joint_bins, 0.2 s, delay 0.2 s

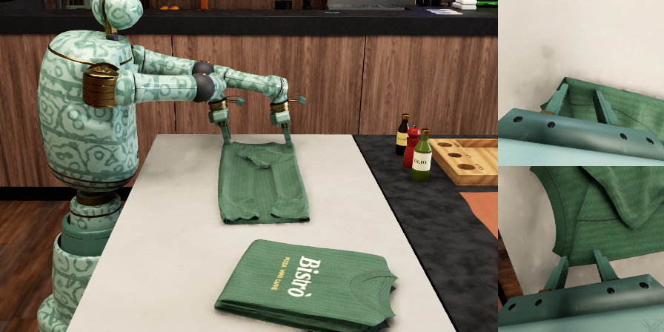R joints 95 -19 -102 65 -133 94 66, 476 162 34, 23 -2 -97, -11 -99 0, 47. L joints 87 9 -78 45 91 -88 -124, 700 121 34, 25 -2 -97, -10 -100 -1, 48. Torso joints 255. Base. Camera 334 -1905 728, 10 93 -36, 99 -11 0

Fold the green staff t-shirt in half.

128 128 128 128 128 128 128 110 128 128 128 127 127 129 127 112 128 128 128 128
